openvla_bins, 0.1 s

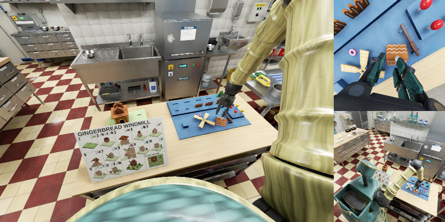R 393 9 861, -1 70 71, 79 44 -42, 32. Base. Head -8 45. Camera 1565, 0 -70 -71

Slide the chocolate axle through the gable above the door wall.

130 132 127 128 126 124 72 128 128 128 128 128
